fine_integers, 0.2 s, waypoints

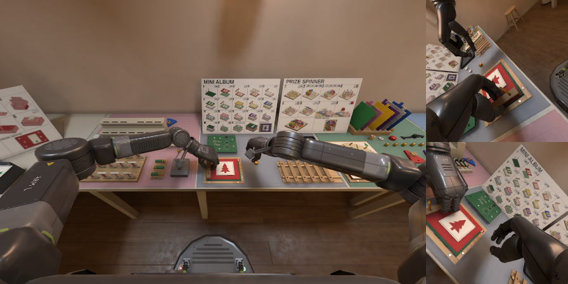R 439 -169 104, 1 0 -100, 96 26 0, 9, tips 15 35 124, 24 59 126, 6 59 125, -10 40 66, -21 39 60. L 441 19 26, 3 -4 -100, 4 100 -4, 14, tips 16 -32 124, 24 -61 125, 6 -61 125, -10 -42 58, -22 -41 52. Base. Head 0 47. Camera 83 -1 606, 66 0 -75, 0 -100 0
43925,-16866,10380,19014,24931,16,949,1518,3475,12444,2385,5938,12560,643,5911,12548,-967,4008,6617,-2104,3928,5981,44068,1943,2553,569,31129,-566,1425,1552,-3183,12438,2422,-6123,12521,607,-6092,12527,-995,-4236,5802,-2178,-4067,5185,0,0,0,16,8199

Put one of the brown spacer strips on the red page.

43981,-16858,10331,19019,24939,4,936,1526,3454,12449,2337,5906,12603,646,5927,12556,-972,4009,6651,-2055,3934,5930,43932,1990,2172,554,31192,-526,58,1567,-3897,12244,2370,-5805,12425,592,-5772,12406,-1002,-4244,5813,-2135,-4062,5232,3,-3,0,11,8194
